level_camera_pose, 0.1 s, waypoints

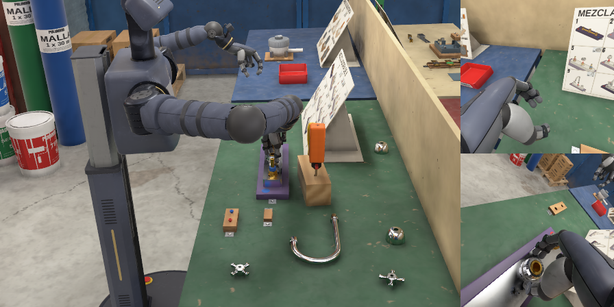R 92 774 1585, 0 100 0, -32 0 95, 48, tips 15 15 124, 24 78 125, 6 78 125, -10 40 66, -22 39 60. L 52 665 2103, 25 87 -43, -86 0 -51, 38, tips 15 -21 124, 23 -74 125, 6 -73 126, -10 -41 66, -21 -39 60. Base. Camera 838, -2 43 90, 100 6 0
R523694646500600500468500595048t500500500i500500500m500500500r500500500l500500500 L513666776525587457414500449038t500500500i500500500m500500500r500500500l500500500 B500500500

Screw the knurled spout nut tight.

R523694646500600500469500595048t500501500r500500499 Lt501500500r500500499l501500499
